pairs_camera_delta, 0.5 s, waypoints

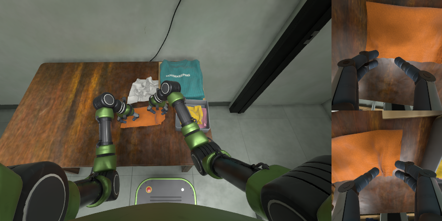R -45 8 909, 1 48 87, 100 -5 2, 32, tips 0 -25 144, 12 25 146, -12 25 146. L -213 53 887, -3 43 90, 99 -8 7, 33, tips 0 25 144, 12 -25 146, -12 -25 146. Base. Head 0 60. Camera 862, 0 -50 -87

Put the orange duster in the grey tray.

R: position x=-3 y=-38 z=+17 rotation rx=-1.4 ry=-0.4 rz=+0.5 grip=+8 thumb thumb_x=+0 thumb_y=-4 thumb_z=+2 index index_x=+0 index_y=+3 index_z=+1 middle middle_x=+0 middle_y=+3 middle_z=+1 | L: position x=+57 y=-1 z=+19 rotation rx=+0.4 ry=+0.3 rz=+1.8 grip=+6 thumb thumb_x=+0 thumb_y=+3 thumb_z=+1 index index_x=+0 index_y=-3 index_z=+1 middle middle_x=+0 middle_y=-2 middle_z=+1 | base forward=+0 left=+0 turn_left=+0.0 | head pan=+0.2 tilt=+0.0
